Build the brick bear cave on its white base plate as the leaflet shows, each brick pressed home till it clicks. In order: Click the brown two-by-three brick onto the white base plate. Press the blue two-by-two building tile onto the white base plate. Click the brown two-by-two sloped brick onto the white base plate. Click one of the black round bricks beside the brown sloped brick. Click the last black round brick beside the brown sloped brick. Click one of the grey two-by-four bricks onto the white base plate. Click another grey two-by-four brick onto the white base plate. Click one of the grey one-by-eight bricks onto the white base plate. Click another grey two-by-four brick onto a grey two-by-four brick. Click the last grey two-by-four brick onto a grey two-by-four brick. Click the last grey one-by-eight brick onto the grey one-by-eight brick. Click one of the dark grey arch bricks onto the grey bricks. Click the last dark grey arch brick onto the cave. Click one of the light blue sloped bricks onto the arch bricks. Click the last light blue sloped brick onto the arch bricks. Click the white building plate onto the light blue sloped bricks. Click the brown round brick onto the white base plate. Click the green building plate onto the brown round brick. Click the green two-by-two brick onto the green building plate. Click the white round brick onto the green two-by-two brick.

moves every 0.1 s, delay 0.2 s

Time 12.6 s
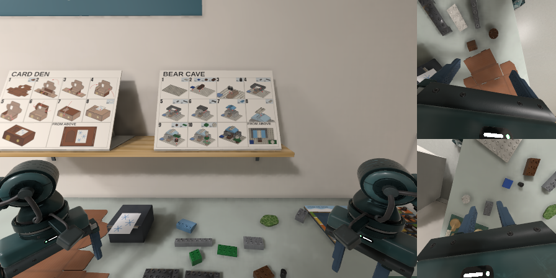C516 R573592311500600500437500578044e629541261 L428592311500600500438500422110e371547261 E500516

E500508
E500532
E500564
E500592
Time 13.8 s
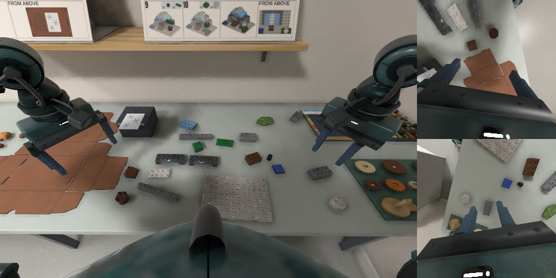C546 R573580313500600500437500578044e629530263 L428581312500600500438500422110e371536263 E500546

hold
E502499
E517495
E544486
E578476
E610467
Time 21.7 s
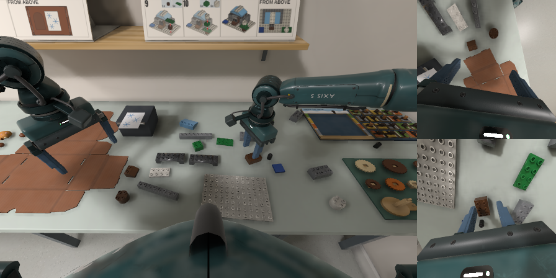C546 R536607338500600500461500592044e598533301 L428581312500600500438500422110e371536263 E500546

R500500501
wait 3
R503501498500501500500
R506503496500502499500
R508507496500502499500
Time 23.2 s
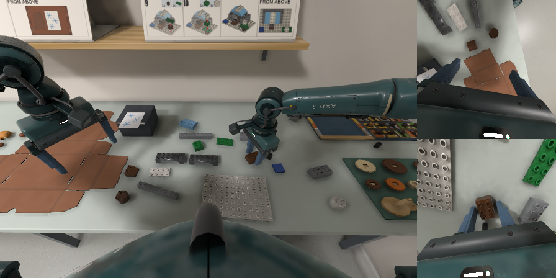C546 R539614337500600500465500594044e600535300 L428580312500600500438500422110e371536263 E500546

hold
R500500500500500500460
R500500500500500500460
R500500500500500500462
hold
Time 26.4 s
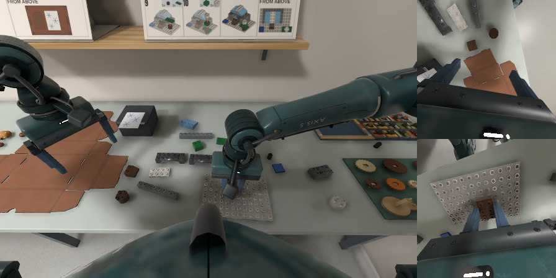C546 R516609305500600500400500507030e588532306 L428580312500600500438500422110e371536263 E500546

R499507500
R500504500
R500503500
hold
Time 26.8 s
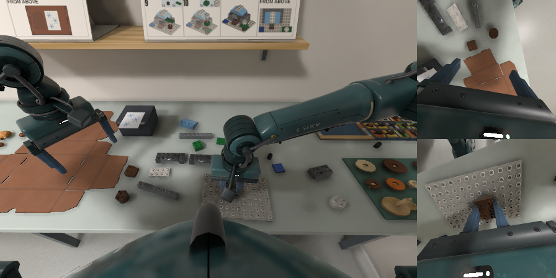C546 R516612306500600501400500508030e587534307 L428580312500600500438500422110e371536263 E500546

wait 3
R500502500
R500500500
R501500500500501500500
R501500499
hold
hold
R500502500
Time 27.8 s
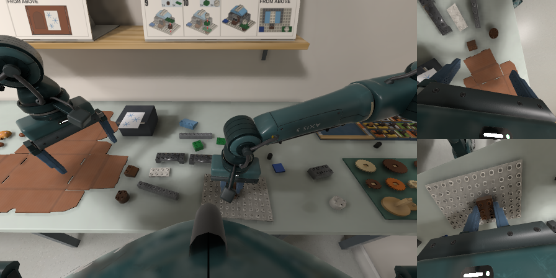C546 R516612305500600501400500509030e587534306 L428580312500600500438500422110e371536263 E500546

R500504500
R500506500
R500509500e499501501
R500510500
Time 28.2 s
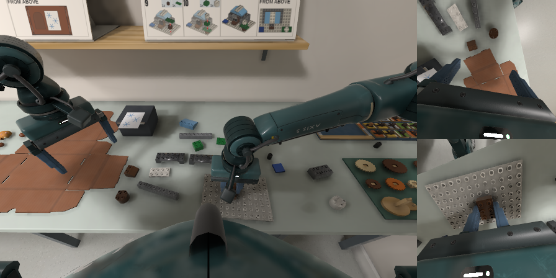C546 R516612306500600502400500509030e587534307 L428580312500600500438500422110e371536264 E500546

R500510500
R500510500
hold
hold
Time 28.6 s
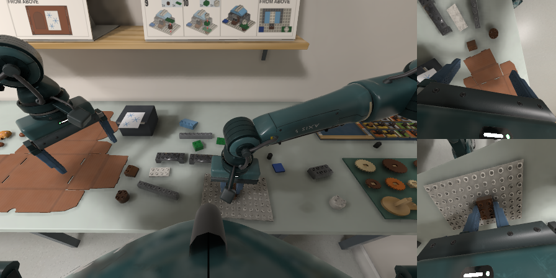C546 R516613306500600501400500509030e587533307 L428580312500600500438500422110e371536264 E500546

R500507500
R500504500500500500510
R500504500500500500508
hold
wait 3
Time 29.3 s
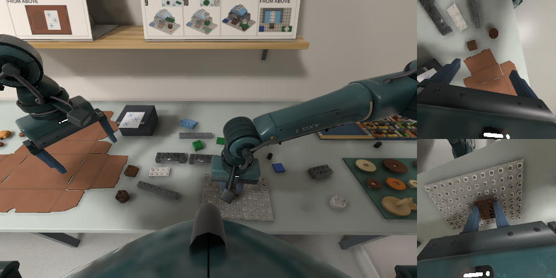C546 R516612306500600501400500509030e587533307 L428580312500600500438500422110e371536264 E500546

R500499500
R500492500
R502484501
R510476505500497500500
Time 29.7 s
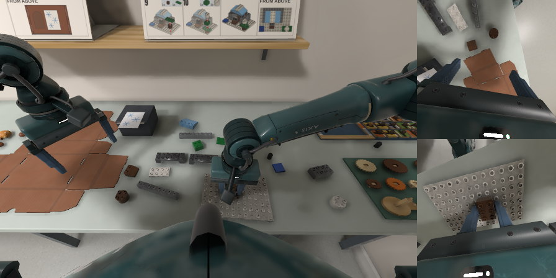C546 R516613305500600501400500509038e587534307 L428580312500600500438500422110e371536263 E500546

R520474510499495500507
R533480517499494500500
R543490522499493500500
R547496524500493500500e538500474
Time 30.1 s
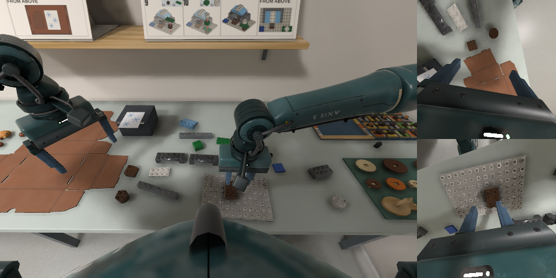C546 R522603308500600501400500504045e593529303 L428580312500600500438500422110e371536263 E500546

R548500524500493500500e535501473
R546502524500493500500
R545505523499493500500
R538507519500493499500
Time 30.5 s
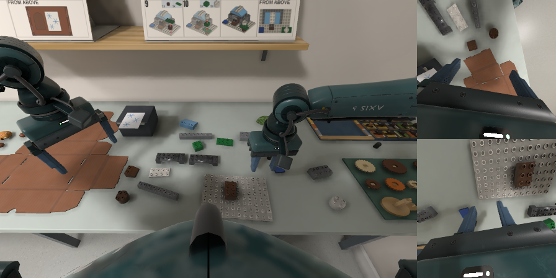C546 R542602319499600500400499494045e609530293 L428581312500600500438500422110e371536263 E500546

R530509515500494499500
R518509510
R509508505500498500500
R503505502
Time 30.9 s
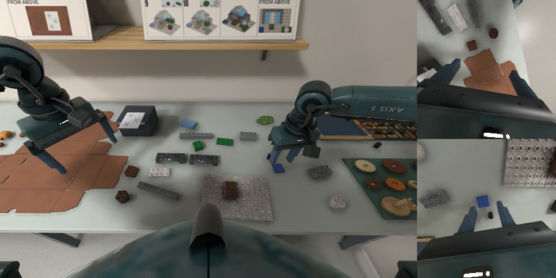C546 R557605326500600499401500485045e617533285 L428580312500600500438500422110e371536263 E500546

hold
hold
hold
hold
R500503500500501500500
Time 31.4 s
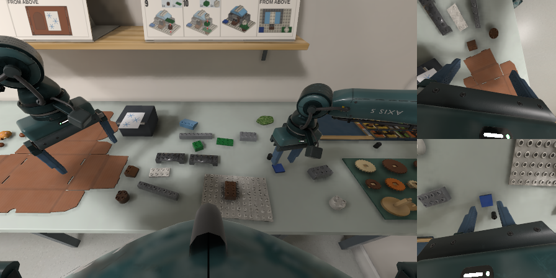C546 R558607327500600500401500483045e617534284 L428580312500600500438500422110e371536263 E500546

R500507500500502500500
R500512499500503500500
R500515499500503500500
R500515500500503500500
R500512501
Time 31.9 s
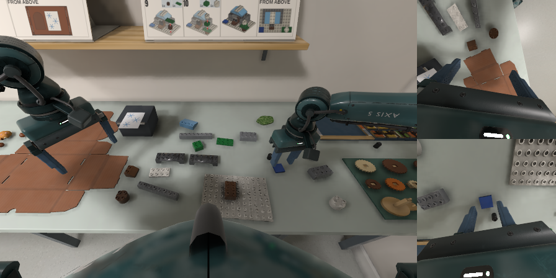C546 R558610327500600500401500486045e617535284 L428580312500600500438500422110e371536263 E500546

R500508500
R500505500
R500503500
hold
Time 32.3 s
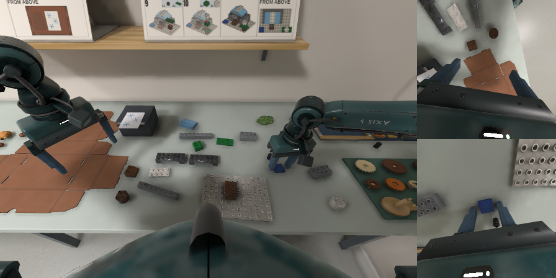C546 R558615327500600500401500488045e617537285 L428580312500600500438500422110e371536263 E500546

hold
hold
R500500500500500500460
R500500500500500500460
R500500500500500500460
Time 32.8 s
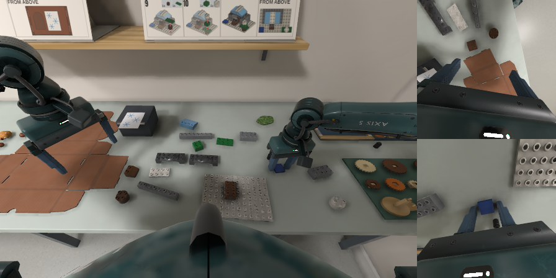C546 R558616327500600500401500488045e617538285 L428580312500600500438500422110e371536263 E500546

R500500500500500500467
hold
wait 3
R500493500e499493500
R498484499
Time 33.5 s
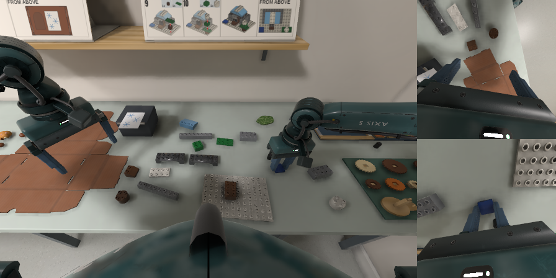C546 R558616327500600500401500488030e617538285 L428580312500600500438500422110e371536263 E500546

R488475493501502500500
R476471486500504500500
R462477478500504499500
R451487473500504499500
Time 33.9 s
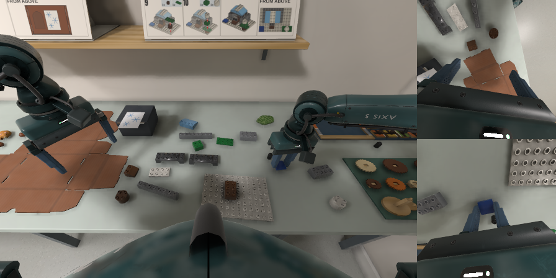C546 R556609326500600500401500490030e617534285 L428580312500600500438500422110e371536263 E500546

R446494470500505500500
R446497469500505500500e461492530
R446500469500504500500e456493530
R446502470500504501500e451496528
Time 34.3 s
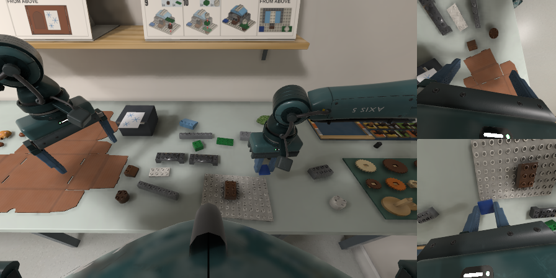C546 R537602315501600501400501496030e607530294 L428580312500600500438500422110e371536263 E500546

R447505470499505501500
R450507471500505501500
R457510476500504500500
R467512481500504500500
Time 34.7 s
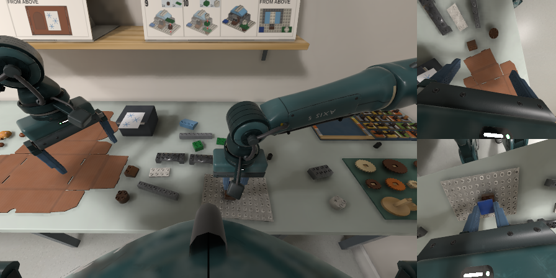C546 R514603302501600500400501503030e586528306 L428580312500600500438500422110e371536263 E500546

R479512489
R490511495500501501500
R497507498
hold
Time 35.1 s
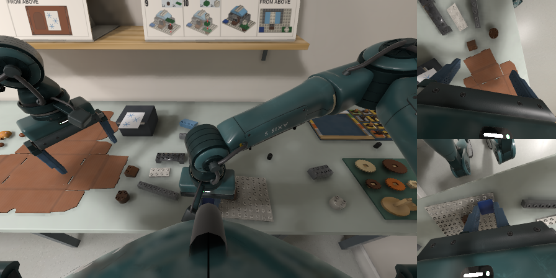C546 R499608293501600501400501508030e568531311 L428580312500600500438500422110e371536263 E500546

hold
hold
hold
R501502500
R501505500501501501500
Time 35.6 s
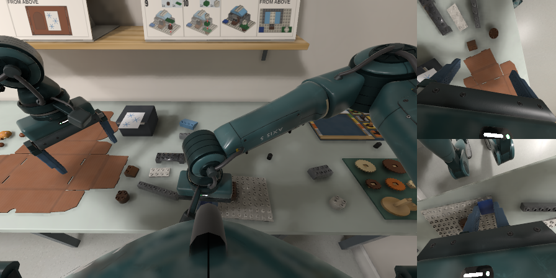C546 R498610293500600500400500508030e567533312 L428580312500600500438500422110e371536263 E500546

R500507500
R500508500
R500506500
R500504500
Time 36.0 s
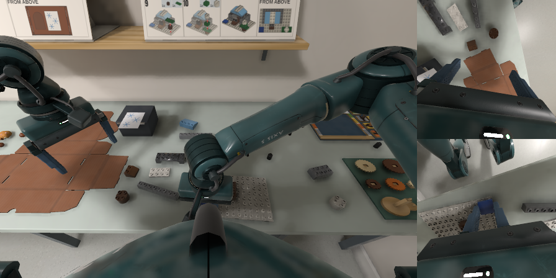C546 R498612293499600501400499509030e568534312 L428580312500600500438500422110e371536263 E500546

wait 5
R500503500
R500504500
R500506500
R500508500
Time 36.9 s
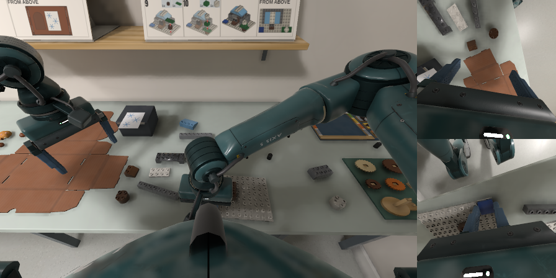C546 R498613293499600501400499509030e567535312 L428580312500600500438500422110e371536263 E500546

R500509500
R500509500
hold
hold
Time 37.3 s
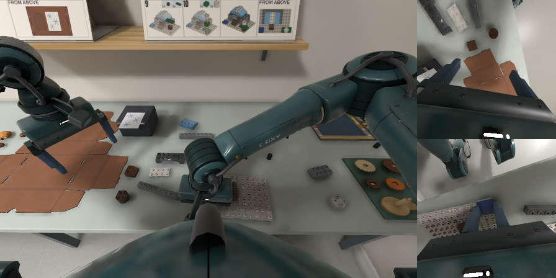C546 R498614293500600501400500509030e567535312 L428580312500600500438500422110e371536264 E500546

hold
R500505500
R500501500500500501510
R500500500500500501506
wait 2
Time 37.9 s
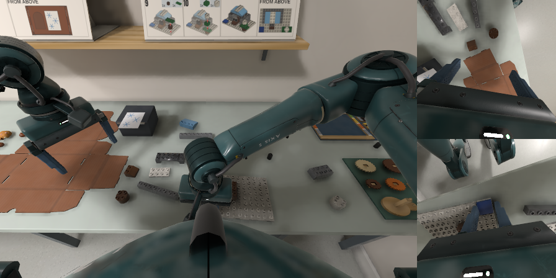C546 R499614293500600501400500509040e567535312 L428580312500600500438500422110e371536263 E500546

hold
R500498500
R500496500
R500495500
R500496500
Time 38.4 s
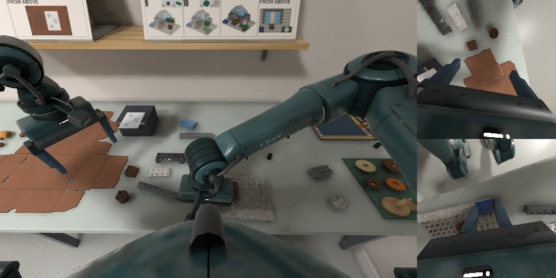C546 R499614293499600501400499509036e567535312 L428580312500600500438500422110e371536263 E500546

hold
R500499500
R500500500500500500463
hold
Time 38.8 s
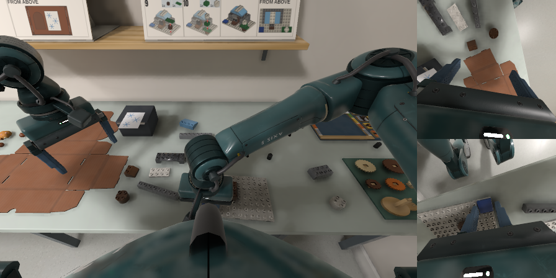C546 R499612293499600501400499509036e568534312 L428580312500600500438500422110e371536263 E500546

hold
R500500500
hold
hold
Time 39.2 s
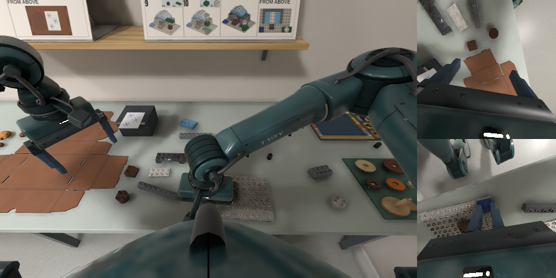C546 R499612293499600501400499509014e568534312 L428580312500600500438500422110e371536263 E500546

hold
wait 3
R500502500
R500504500
R500505500
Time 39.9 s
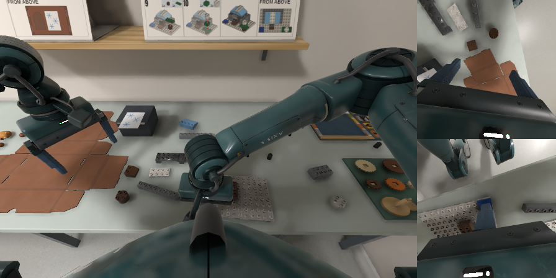C546 R499612293499600501400499509000e568534312 L428580312500600500438500422110e371536263 E500546

R500506500
R500505500
R500507500
hold
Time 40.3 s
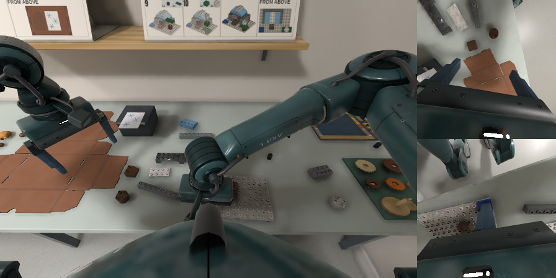C546 R499613293499600501400499509000e568535312 L428580312500600500438500422110e371536263 E500546

hold
R500497500e498495499 L501503502500497500460
R501486501 L503507504500492500460
R508468502500504500500 L509516508500485500460
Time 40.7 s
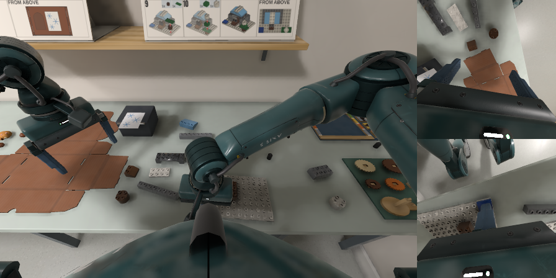C546 R498613293499600501400499509000e568535312 L428581312500600500438500422110e371536264 E500546

R518456505500509500500 L514526512500479500460
R532457509499514500500 L518537515500476500460
R544463511499516500500 L518542516500475500464e512508524
R551471513499516500500 L515539513500479500500e511507519
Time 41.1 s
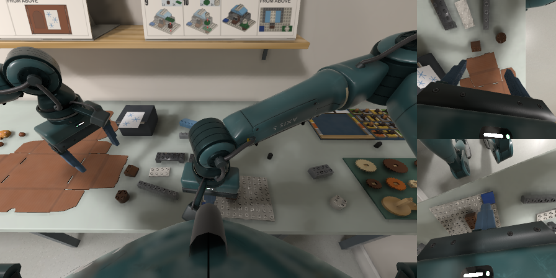C546 R502601294499600501401499515000e573527310 L431587316500600500455500411081e373537268 E500546

R555477514500516499500 L510532508500484500500
R557482514500515499500 L505523504501490500500
R557484515500515500500e553501458 L502514502
R558488515499515500500e547506456 L501507500500499500500
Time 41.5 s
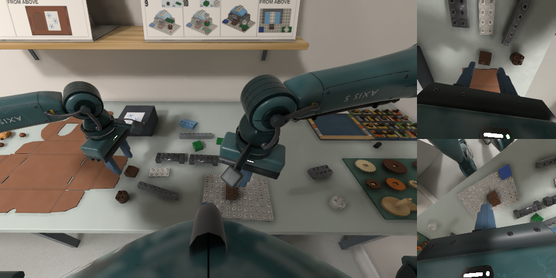C546 R523588299499600500407499538000e598522299 L437603321500600499485499401045e378541276 E500546

R559491516499515499500e540509456
R558493516500515499500 L500500500
R556494515500516499500
R548496513499516499500
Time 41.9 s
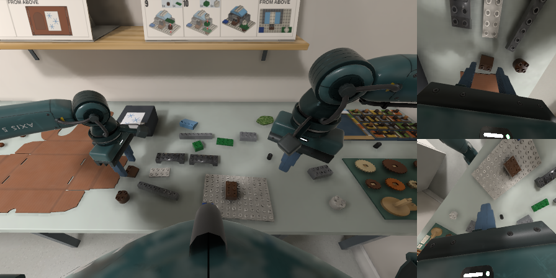C546 R548583306499600500418499557000e619524280 L438607322500600500489500401045e378542277 E500546

R539498511499514499500
R527499508500510499500
R516499505500506499500
R507500502500503499500
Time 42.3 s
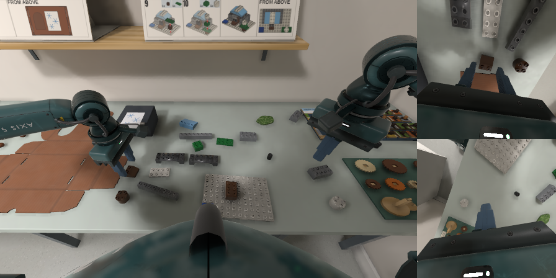C546 R568581311499600499433500574000e628530265 L438607322500600500489500401045e378542277 E500546

R502500501
hold
hold
L501504501500501500500
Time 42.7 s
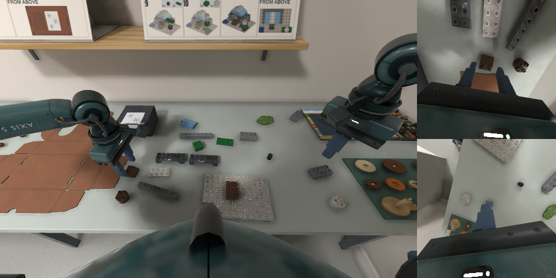C546 R573580312500600499438500578000e629531263 L438607322500600500489500401045e378542277 E500546

L501509501500502500500
L501512500500503500500
L500513500
L500511500
